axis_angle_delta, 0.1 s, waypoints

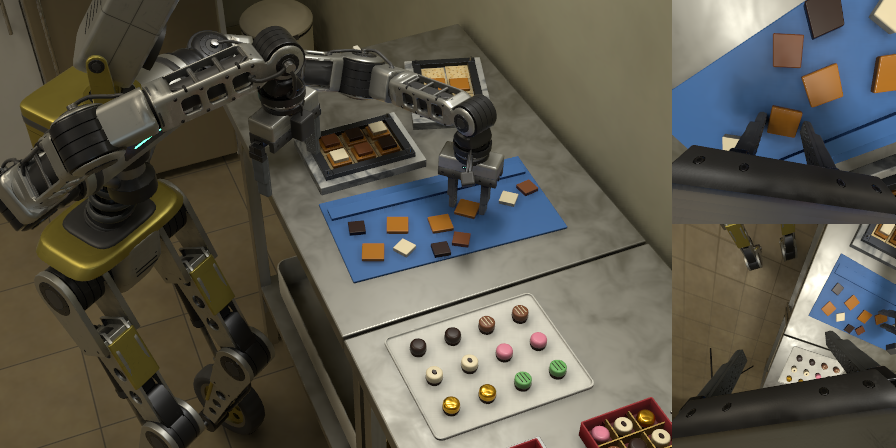R 403 22 315, 0 0 -100, 0 100 0, 110. L 524 381 24, 0 0 -100, -98 -21 1, 49. Base. Camera 1203 -876 1329, -45 57 -69, 81 59 -4

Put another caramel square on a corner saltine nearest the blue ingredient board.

right position: 0.0 0.1 0.0
left position: 0.0 0.0 0.1; gripper: 4.0
base: 0.0 0.0 0.0
